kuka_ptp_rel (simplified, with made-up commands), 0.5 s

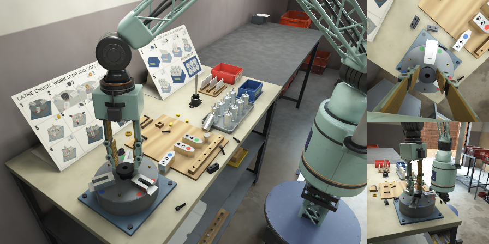R joints -51 46 81 9 51 105, 570 742 128, -6 11 -99, -86 -51 -1, 54. Torso joints 77. Base. Camera 94 1133 701, 45 -67 -58, -83 -56 1

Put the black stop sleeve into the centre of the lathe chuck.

PTP_REL {A1 0.17, A2 0.10, A3 0.32, A4 0.09, A5 -0.40, A6 -0.27}
GRIP(42.5)
SET_base({forward -0.1, left -0.3, turn_left -0.01})
